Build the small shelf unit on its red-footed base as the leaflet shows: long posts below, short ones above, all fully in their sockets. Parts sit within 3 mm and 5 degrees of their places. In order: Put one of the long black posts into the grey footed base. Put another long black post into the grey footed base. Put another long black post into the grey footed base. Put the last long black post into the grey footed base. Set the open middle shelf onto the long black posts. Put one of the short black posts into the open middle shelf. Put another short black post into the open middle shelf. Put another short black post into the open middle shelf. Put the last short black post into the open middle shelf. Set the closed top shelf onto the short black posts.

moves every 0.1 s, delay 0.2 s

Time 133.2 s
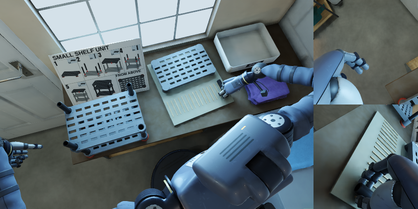C571 R594764358496599509407500462017t515531624i524563625m506563625r490540561l479540555e667669327 L382704275545588514584453526072t515497624i524410625m506410625r490460566l479461560e419665204

R500491500m500492497r500501497l500501498
R499480499
R493466497497501500500
R486456494492503500500r500501498l500501498
R478453491488505500500
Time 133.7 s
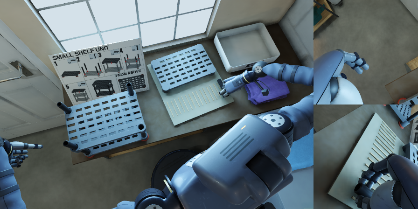C571 R594760358496599509407500462017t515531624i524563625m506563625r490541558l479541553e667667325 L382704275545588514584453526072t515497624i524410625m506410625r490460566l479461560e419665204

R472455488485506500500
R469456487483506500500r499502499
R469455487483507501500
R469455487483507501500
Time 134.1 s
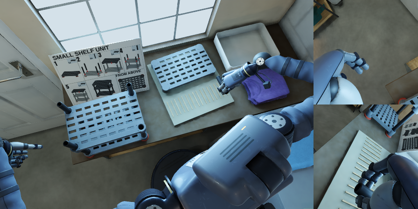C571 R586741353496600494405494469017t515531624i524563625m506563625r490541556l478542551e668665324 L382704275545588514584453526072t515497624i524410625m506410625r490460566l479461560e419665204

R470456486483507501500 L500500500
R469457486483507500500
R467458486482507500500 L500500500
R464461485482507501500
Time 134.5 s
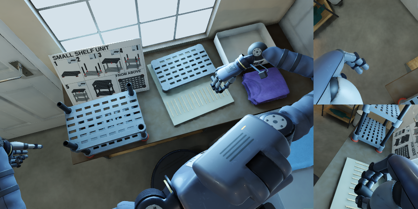C571 R573722347493595470403487480017t515531624i524563625m506563625r490543556l478542551e665668329 L382704275545588514584453526072t515497624i524410625m506410625r490460566l479461560e419665204

R463464484482507501500e484506522
R460468481482508501500e482505522
R458472480482508501500e479506523
R456477479481508501500
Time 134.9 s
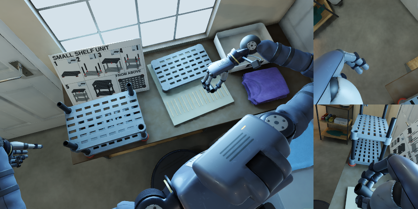C571 R558705340489585448402484494017t515531624i524563625m506563625r490543556l478542551e659672338 L382704275545588514584453526072t515497624i524410625m506410625r490460566l479461560e419665204

R454481478481508501500
R453485477482508501500
R452489476482507500500
R451492476482507500500e465510523
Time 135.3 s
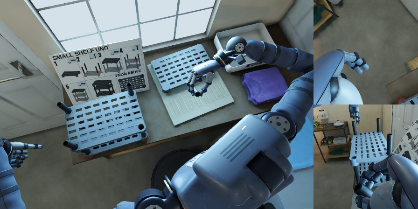C571 R539694330482568429402484510017t515531624i524563625m506563625r490543556l478542551e649675348 L382704275545588514584453526072t515497624i524410625m506410625r490460566l479461560e419665204

R451493475483508501500e462508521
R451494475483508501500e461505520
R451494475483508501500
R451494476483508501500
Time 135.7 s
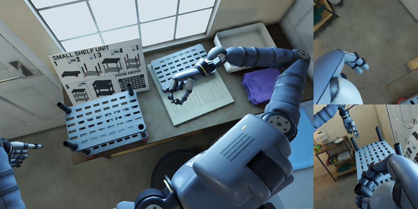C571 R515688317473545415404489525017t515531624i524563625m506563625r490543556l478542551e628680360 L382704275545588514584453526072t515497624i524410625m506410625r490460566l479461560e419665204

R451495476483508501500
R454500477484508501500
R460507479486507500500
R475514487491505500500
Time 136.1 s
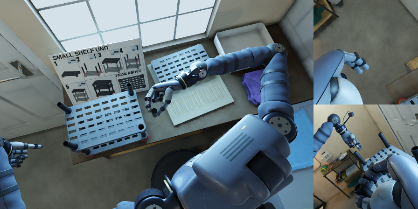C571 R494685307464522409407496536017t515531624i524563625m506563625r490543556l478542551e608679366 L382704275545588514584453526072t515497624i524410625m506410625r490460566l479461560e419665204

R490518496
R499514501
R502505502500501500500
hold
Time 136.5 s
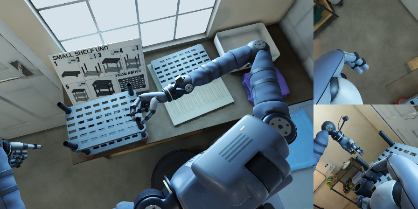C571 R484689302459512410409500541017t515531624i524563625m506563625r490543556l478542551e600680367 L382704275545588514584453526072t515497624i524410625m506410625r490460566l479461560e419665204

R500500500i499492497
hold
hold
hold
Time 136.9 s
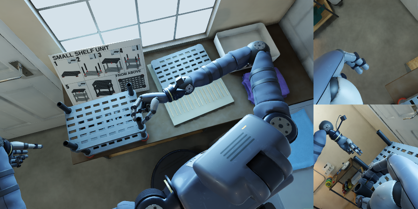C571 R485691302458512410409500542017t515531624i524563625m506563625r490543556l478542551e600681367 L382704275545588514584453526072t515497624i524410625m506410625r490460566l479461560e419665204

R501500501
hold
hold
hold
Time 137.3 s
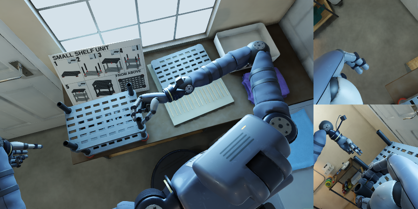C571 R485691302458512410409500542017t515531624i524562625m506562625r490543556l478542551e600681367 L382704275545588514584453526072t515497624i524410625m506410625r490460566l479461560e419665204

R500504500502500500500
R500508500504500500500
R501509500
R501510500
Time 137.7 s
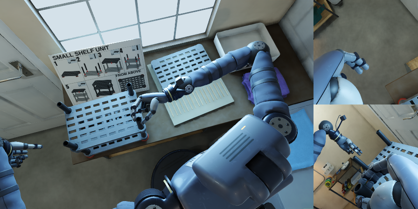C571 R485691302458513410409500542017t515531624i524562625m506562625r490543556l478542551e600681367 L382704275545588514584453526072t515497624i524410625m506410625r490460566l479461560e419665204

R500511500
R500510500
R500508500
R500507500
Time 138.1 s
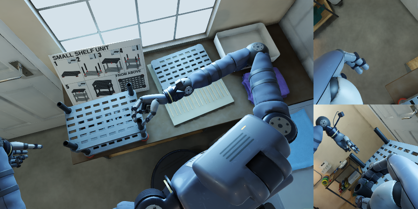C571 R485696302458515410409499542017t515531624i524562625m506562625r490543556l478542551e600683366 L382704275545588514584453526072t515497624i524410625m506410625r490460566l479461560e419665204

hold
hold
hold
Rt500507498i499497499m500496499 L500499500
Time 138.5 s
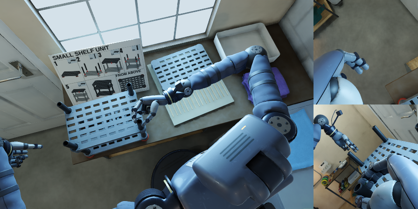C571 R485698302458515410409499542017t515531625i524562625m506562625r490543556l478542551e600687366 L382704275545588514584453526072t515497624i524410625m506410625r490460566l479461560e419665204

R500500500t499500500i500499500m500499500
R501499500t500499500i500501500m500502500 L500498500
R501498501t500498500i500503500m500503500
R504496507t500497500i500504500m500504500 L500500500
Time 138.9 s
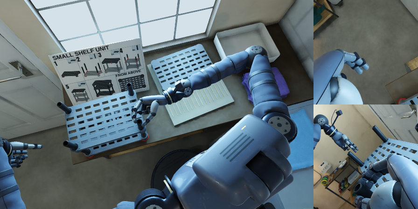C571 R485698302458515410409499542019t515529625i524563625m506563626r490543556l478542551e600686366 L382704275545588514584453526072t515497624i524410625m506410625r490460566l479461560e419665204

R508492516t500501500i500500499m500499500 L501501501
R514485527500500499500t500493500i500508500m500507500r500499502l500499501e525511494 L505500503501500501500
R520479535499499497500t500485500i500516501m500515500r500498506l501498505e529504494 L511496508502500501500
R526477538497497493500t500483500i500516501m500517500r500499504l500499504e531495495 L522490517504500502500
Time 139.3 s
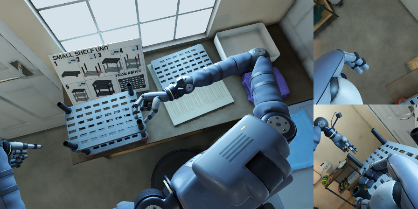C571 R487696307458515410409499542023t515528625i524566624m506565626r490543556l478542551e604689365 L382704275545588514584453526072t515497624i524410625m506410625r490460566l479461560e419665204

R530480537495496488500r501497504l501498504 L534485527506499502500
R531481536495496486500r500498504l501498503 L540482531508499503500
R531483535495495486500l501499503 L541482532508500503500
R530484534495495485500i500501500r500500502 L541482533508500503500
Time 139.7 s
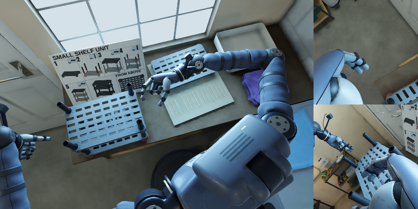C571 R500686324465516408409516538057t515511625i524582625m506583626r490539562l479539556e619685363 L395698286541588522586454523072t515497624i524410625m506410625r490460566l479461560e419664205

R530485534496497485500r500500502l500500501e514478498 L541484533508499502500
R529488533497500485500r500501502l500500501e515477497 L542486534507499502500
R529492532498502486500l500500501 L542489534505499501500e496490526
R529497530500505486500 L543492535503499501500e496489532
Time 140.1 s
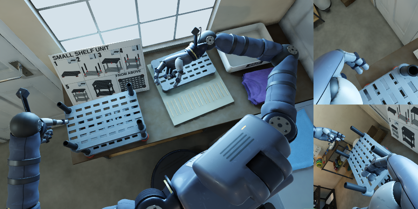C571 R513680339471517406413537533058t515510625i524583625m506583626r490539565l479538558e627676361 L412691300537587532588456519072t515497624i524410625m506410625r490460566l479461560e417662212

R528500529501509486500 L543496535502500500500e497490536
R527503528502511486500 L543498536501500500500e499490541
R526505527503512486500 L542499536501499499500e502490544
R526505527504512486500 L542500535
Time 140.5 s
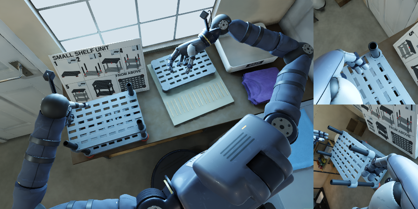C571 R524679350466523409425552541058t515510625i524583625m506583626r490540566l479539559e633671359 L428689313536586535588456518072t515497624i524410625m506410625r490460566l479461560e416659223

R526504527504512485500 L543500535500499500500
R526504526504512486500 L543500535500499500500
R526505526504512486500 L543500536
R526505526503513486500 L543500536500499499500e517491546
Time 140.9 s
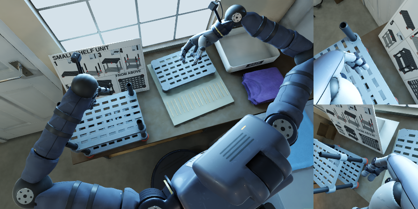C571 R534682362456535417446563556058t515510625i524583625m506583626r490540566l479539559e640667354 L446689329535586536588456519072t515497624i524410625m506410625r490460566l479461560e418655243

R526505526503513486500 L543500536e521491546
R526505526504512486500 L543499535501499500500e525491545
R525504525504512486500 L543500535501499500500
R525504526504512486500 L542499535
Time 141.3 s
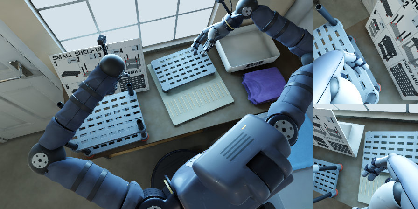C571 R545685374450549428471569567058t515510625i524583625m506583626r490540566l479539559e644664351 L465689344536586536587455521072t515497624i524410625m506410625r490460566l479461560e426651264

R525505526503512485500 L542500535500499499500
R525507526503512485500 L543502535
R524511525503512486500 L542506535500499499500e539499536
R523519525503512486500 L540515533499499499500e539503532
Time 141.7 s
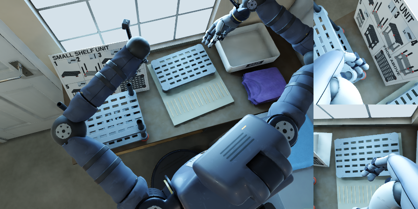C571 R556687385450563440498568573058t515510625i524583625m506583626r490540566l479539559e645663351 L483689359535586537587455522072t515497624i524410625m506410625r490460566l479461560e439649282

R522529524503512486500 L537525529498499499500
R519539520502510487500 L530537523496499498500
R515546517501508489500e499505501 L522545518496500498500
R511551513501506491500e498506502 L515551511495500498500
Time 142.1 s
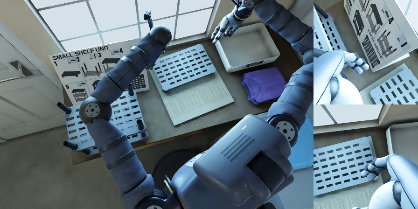C571 R566698396454574452525563574058t515510625i524583625m506583626r490540566l479539559e644662351 L500697373536587535586454525072t515497624i524410625m506410625r490460566l479461560e456651297

R508553510500505492500 L511553506494500497500
R508554508500505493500 L508554504494500497500
R508553508500505493500 L508554505494500497500
R508551508500505494500 L508552504494500497500e519527508
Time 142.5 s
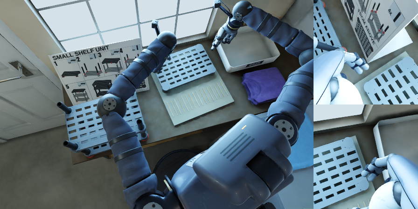C571 R571720402460580455539559571058t515510625i524583625m506583626r490540566l479539559e643666353 L506719377540588527584453529072t515497624i524410625m506410625r490460566l479461560e465663304

R507547507500504494500e491510506 L509547504495500498500e519527504
R506536506500503495500e491506505 L506536503496500499500e517527502
R503523503500502497500 L504524501497500499500
R501512501 L500512500
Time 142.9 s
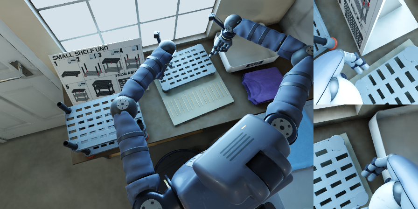C571 R575741405465583457548556568058t515510625i524583625m506583626r490540566l479539559e639671355 L510740379543588519582453532072t515497624i524410625m506410625r490460566l479461560e473675307

hold
hold
hold
hold
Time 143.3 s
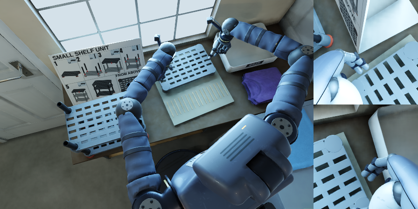C571 R575745406466584457550555567058t515510625i524583625m506583626r490540566l479539559e637672356 L510745379543588518582453533072t515497624i524410625m506410625r490460566l479461560e476680307

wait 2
L500500499e500489502
Le501481503
Le503478503
Le504482503
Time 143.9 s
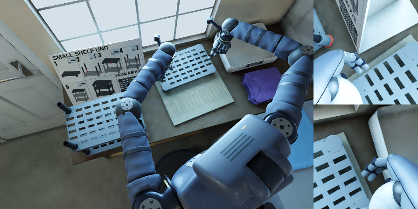C571 R575745406466584457550555567058t515510625i524583625m506583626r490540566l479539559e638673356 L510745379543588518582453533072t515497624i524410625m506410625r490460566l479461560e476679307

Le505484503
hold
hold
Le501497501
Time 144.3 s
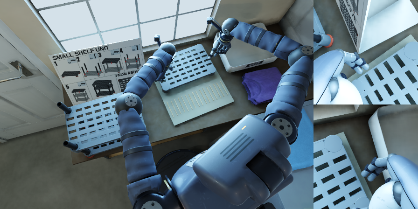C571 R575745406466584457550555567058t515510625i524583625m506583626r490540566l479539559e638672356 L510745379543588518582453533072t515497624i524410625m506410625r490460566l479461560e478670308

hold
hold
R500506500 L500506500
R500514500 L499514500e500518500
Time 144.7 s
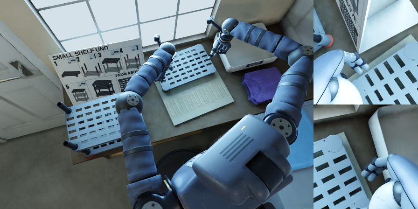C571 R575745406466584457550555567058t515510625i524583625m506583626r490540566l479539559e638673356 L510745379543588518582453533072t515497624i524410625m506410625r490460566l479461560e478669308

R500522499 L499521500e500526499
R499525499 L498525500e502525499
R500525500 L499526499e503523498
R499522500 L500523499e504521498
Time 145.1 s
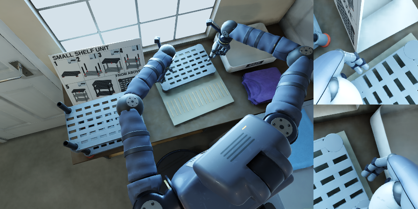C571 R575752406466584457550555567058t515510625i524583625m506583626r490540566l479539559e636675357 L510751379543588518582453533072t515497624i524410625m506410625r490460566l479461560e478678308

R496515498 L502515500e505516498
R493507497 L504507501e507510501
R491502496 L505504501e507508500
R490501497 L505505501e507508500
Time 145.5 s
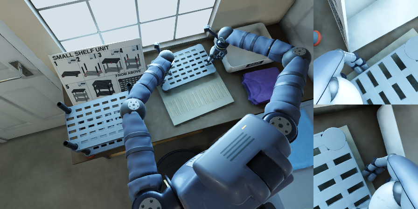C571 R574760406466584457550555567058t515510625i524583625m506583626r490540566l479539559e634677357 L510759379543588518582453533072t515497624i524410625m506410625r490460566l479461560e480683307

R497501502 L497502502500500500500
Ri500498500 L495502502500500499500
Ri500498500 Lm501502500
hold
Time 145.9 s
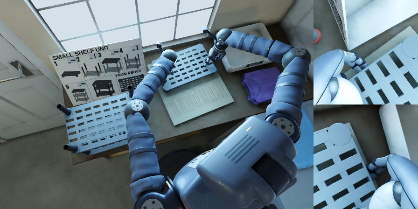C571 R573760405465584458550555567059t515510625i524585625m506583626r490540566l479539559e633677358 L512758380542589519582454533073t515497624i524408625m506408625r490460566l479461560e482684308

hold
L498501501500500500500m499500500
Lm499500500e501496501
hold
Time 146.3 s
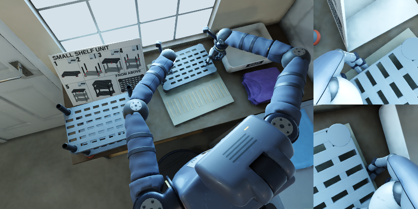C571 R573760405465584458550555567058t515510625i523583625m506583626r490540566l479539559e633678358 L511757380543588519582453532072t515497624i524409625m507410625r490460566l479461560e481684308

Le501492501
hold
Ri501500501 L500499500
hold
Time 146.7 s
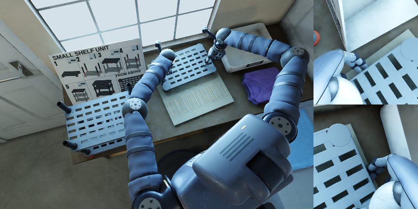C571 R573760405466584457550555567058t515510625i523583625m506583626r490540566l479539559e633677358 L510758381543588519582453533072t515497624i524409625m506409625r490460566l479461560e482682308

Lm501501500
hold
hold
Ri501501500 L500500500
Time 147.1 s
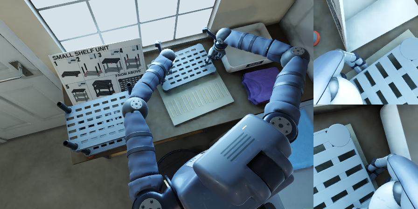C571 R573760405466584458550555567058t515510625i524583626m506583626r490540566l479539559e633677358 L511758380543588519582453532073t515497624i524409625m506409625r490460566l479461560e482682308

Li500502500
Ri501501499
hold
hold
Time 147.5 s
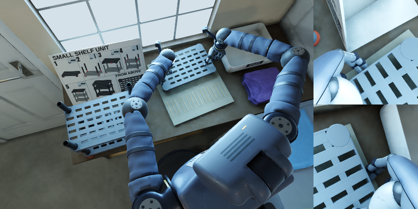C571 R573760405466584458550555567058t515510625i524583626m506583626r490540566l479539559e633677358 L511758380543588519582453533073t515497624i524409625m507409625r490460566l479461560e482682308

Lm499501500
hold
Ri500501500
Le502495502
Le503489502
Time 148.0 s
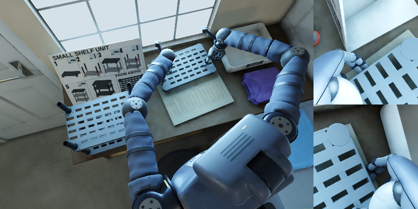C571 R573760405466584457550555567058t515510625i524583625m506583626r490540566l479539559e633677358 L510758381543588519582453533072t515497624i524410625m506409625r490460566l479461560e482682308

Li501502500e504485502
Le505488503
hold
Ri500500501
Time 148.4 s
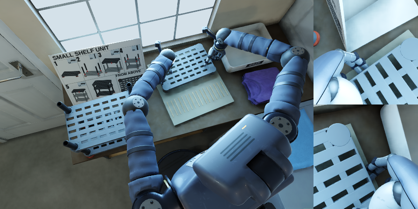C571 R573760405466584457550555567058t515510625i524584625m506583626r490540566l479539559e633677358 L510758381543588519582453533072t515497624i524410625m506410625r490460566l479461560e483678309

Lm501500500
Li499501500
Li499501501
hold
R497501500 L498500499 B500500499
R494501500500499500500 L496500498500499500500 B500500494
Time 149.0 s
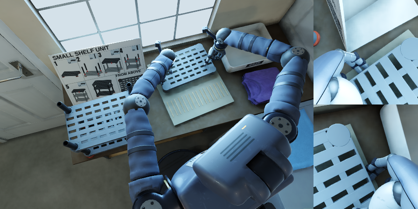C571 R573760405466584458550555567058t515510625i524583626m506583626r490540566l479539559e634677358 L510758381543588519582453533072t515497624i524410626m507409625r490460566l479461560e483676309

R492501500 L494500498 B500500489
R493501500500498500500 L495500498500499500500e496496500 B500500485
R494501500 L495500498500499500500i500501499m499500500e496495500 B500500483
R492500501499499500500 L494500498500498500500i500502499 B500500484
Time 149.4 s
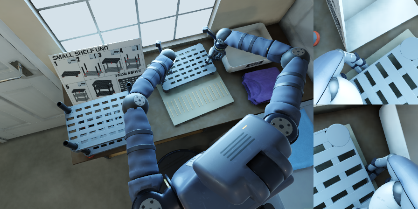C571 R573760405465584458551554567058t515510625i524583626m506583626r490540566l479539559e634678357 L511757381543588519583453532072t515497624i524409626m507409625r490460566l479461560e483676310

R490500501499498500500i499502500 L493500497 B500500489
R488500501500498500500i499502499 L490500497500498500500m500501500
R487500501500498500500 L489500497500498500500
R487500501500498500500 L489500497500498500500
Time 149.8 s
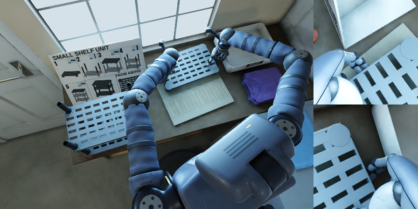C571 R577760405465584458552555566058t515510625i523583626m506583626r490540566l479539559e636678355 L514757381543589518583454530073t515497624i524410625m506409625r490460566l479461560e483674313

R491501501i501500500 L493500498i500499500
L497500499
R499500500500499501500
hold
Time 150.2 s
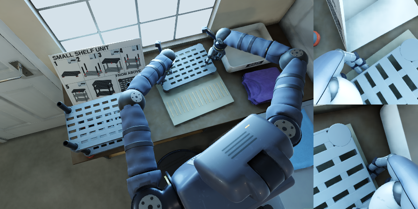C571 R572760405466584457551555567059t515510625i523584625m506583626r490540566l479539559e633679357 L510758380542589519582454532072t515497624i524411625m506410625r490460566l479461560e480674312

Ri501500501
hold
Ri502500501
hold
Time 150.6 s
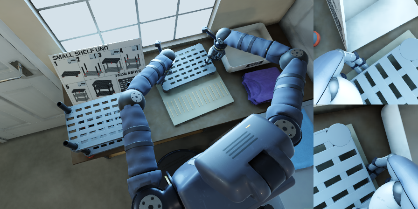C571 R572760405466584457550555567058t515510625i523584625m506583626r490540566l479539559e633679357 L510757380542589519582454532072t515497624i524410625m506410625r490460566l479461560e479674312

R500500500
Ri501500500
R499500500 L500502499i500500501
R498500501 L501506496499499499500
R497500501501500500500 L502508496498499498500e499510499
R496501500 L505505499e502512500
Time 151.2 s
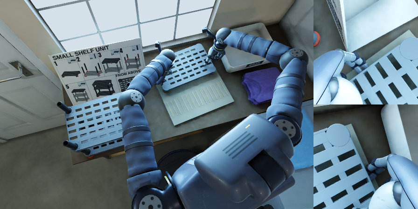C571 R572760405466584457550555567058t515510625i524583626m506583626r490540566l479539559e633679357 L510758380542589519582454533072t515497624i524409625m506410625r490460566l479461560e479674312

R496501499i500500499 L505502501
R497500498
hold
Ri500498500 Li500503499
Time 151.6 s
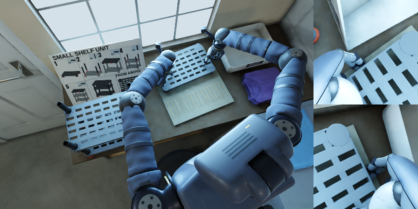C571 R571760405466584458550554568059t515510625i524584625m506583626r490540566l479539559e632679357 L512760379543588518582453534073t515497624i524408626m506410625r490460566l479461560e480677312

Lt500494500i500499500
hold
Ri500497501
Lt500495500
Ri499496501 Lt500495500
Lt500500501
Lt500497500i500502500m500503500r500500499l500500499
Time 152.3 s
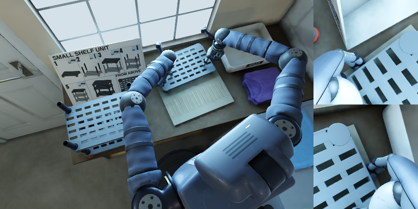C571 R571760405466584458550554568059t515510625i524585625m506583626r490540566l479539559e632679357 L512760380543588518582453534067t515491624i524407626m506409625r490460566l479461560e480677312

Ri500496500 Lt500491500i500505501m500506500r500500497l500500498
Lt501484498i499508500m500509499l501500497
Lt501486498i499508500r500500497
Ri500496500 Lt501487498i499511500m500510499r500500497l501499497
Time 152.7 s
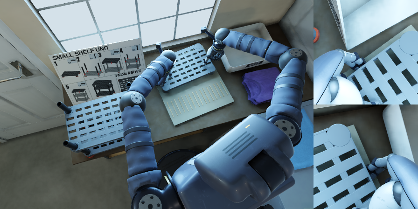C571 R571760405466584458550554568059t515510625i523584626m506583626r490540566l479539559e632679357 L512760380543588518582453534058t515483625i524409626m506412625r490460564l479461558e480677312

L501500500500500500500t501487498i500512500m500511499r500500497
R499497499i501496500 L502496500i500511500r500500497l500500498
R499490499 L502489500r500500497l500500498e498499500
R499483499 L502484500t501488498m500508499l500500498e496499499
